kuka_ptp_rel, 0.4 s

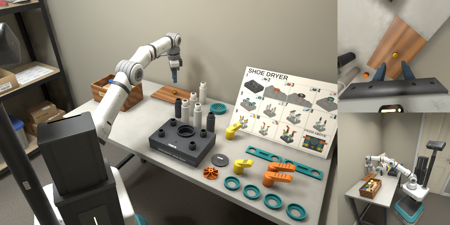R joints 55 51 40 0 88 54, 471 -579 123, 1 -1 -100, 95 -32 1, 43. Torso joints 305. Base. Camera -710 -45 752, 77 -32 -55, -41 -91 -4

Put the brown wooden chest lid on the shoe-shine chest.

PTP_REL {A1 -0.15, A2 0.29, A3 2.40, A4 0.00, A5 -2.69, A6 0.16}
